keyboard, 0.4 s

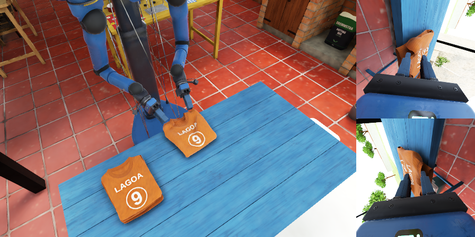R -134 841 652, 65 47 -60, -35 88 32, 28. L 4 841 735, 29 47 -83, 15 -88 -45, 28. Base. Camera 1676, -6 79 61, 100 7 0

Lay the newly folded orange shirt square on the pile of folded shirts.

R> a13 r5 w16 e1 z13 L> a8 r4 w19 k1 z13
